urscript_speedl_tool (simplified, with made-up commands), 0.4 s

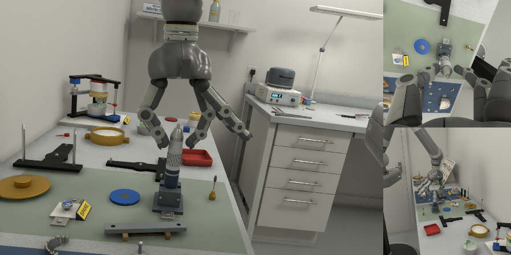R -3 176 567, 9 100 2, 98 -9 19, 31, tips 0 -28 175, 30 122 159, 0 26 178, -30 125 157. Camera 1181, 4 26 96, 99 -13 0

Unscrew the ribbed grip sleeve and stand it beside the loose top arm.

speedl(in_tool([0.000, 0.000, 0.000, 0.00, 0.00, 0.00]), a=5)
rq_move(219)
set_thumb([0.000, 0.010, 0.000])
set_index([0.000, -0.003, 0.003])
set_middle([0.000, -0.014, 0.000])
set_ring([0.000, 0.000, 0.000])
